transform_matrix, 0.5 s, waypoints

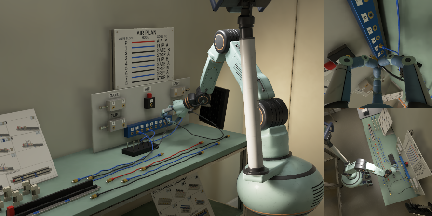R 613 -114 130, 81 24 -54, -53 70 -47, 7, tips 0 -10 128, 11 4 132, -12 5 131. Base. Camera -790 1548 659, 63 -74 -21, -76 -65 1
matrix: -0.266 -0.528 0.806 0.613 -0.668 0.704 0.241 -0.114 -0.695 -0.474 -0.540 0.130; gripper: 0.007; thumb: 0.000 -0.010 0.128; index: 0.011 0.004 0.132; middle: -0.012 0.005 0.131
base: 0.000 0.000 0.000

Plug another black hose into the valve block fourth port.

matrix: 0.029 -0.560 0.828 0.658 -0.651 0.618 0.441 -0.113 -0.759 -0.551 -0.347 0.055; gripper: 0.000; thumb: 0.000 -0.008 0.127; index: -0.002 0.000 0.123; middle: -0.001 0.001 0.123
